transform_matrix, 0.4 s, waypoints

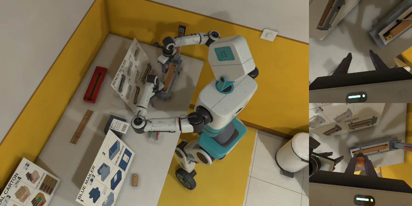R 481 28 229, 0 0 -100, 11 -99 0, 29. L 395 176 77, -15 -11 -98, -7 -99 12, 70. Base. Camera -258 925 1788, 33 -37 -87, -69 -72 4
right matrix: 0.994 0.107 0.002 0.481 0.107 -0.994 -0.004 0.028 0.001 0.004 -1.000 0.229; gripper: 0.029
left matrix: 0.987 -0.066 -0.149 0.395 -0.083 -0.991 -0.109 0.176 -0.140 0.120 -0.983 0.077; gripper: 0.070
base: 0.000 0.000 0.000

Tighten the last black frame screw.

right matrix: 0.892 -0.452 0.002 0.480 -0.452 -0.892 -0.004 0.028 0.003 0.003 -1.000 0.225; gripper: 0.000
left matrix: 0.986 -0.076 -0.149 0.395 -0.092 -0.990 -0.106 0.176 -0.140 0.118 -0.983 0.077
